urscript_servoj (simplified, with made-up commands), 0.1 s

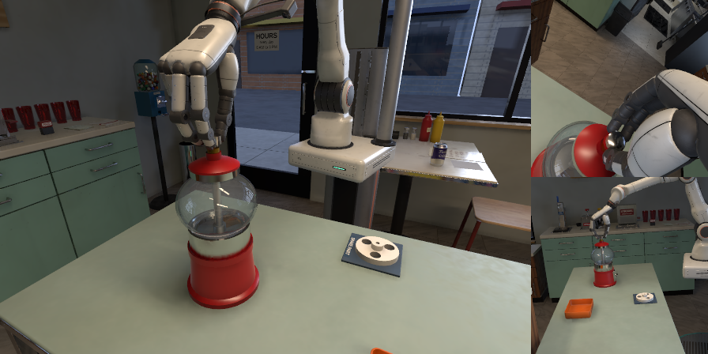R joints -6 12 95 -6 42 -20, 699 104 329, 0 -1 -100, 98 21 -1, 21, tips 22 46 176, 34 89 178, 9 88 176, -14 60 80, -31 60 72. Torso joints 589. Base. Camera 1019 506 450, -70 -61 -38, -65 76 -1
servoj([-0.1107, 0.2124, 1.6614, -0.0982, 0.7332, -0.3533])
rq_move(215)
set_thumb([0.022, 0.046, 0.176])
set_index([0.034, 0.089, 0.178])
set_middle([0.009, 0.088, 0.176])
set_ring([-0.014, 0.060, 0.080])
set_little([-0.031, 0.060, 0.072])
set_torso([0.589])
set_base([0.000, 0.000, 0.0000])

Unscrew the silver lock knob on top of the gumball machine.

servoj([-0.0565, 0.2402, 1.6272, 0.1358, 0.8037, -0.7842])
rq_move(244)
set_thumb([0.024, 0.077, 0.164])
set_index([0.031, 0.071, 0.172])
set_middle([0.008, 0.076, 0.172])
set_little([-0.030, 0.059, 0.072])
set_base([0.000, 0.000, 0.0002])
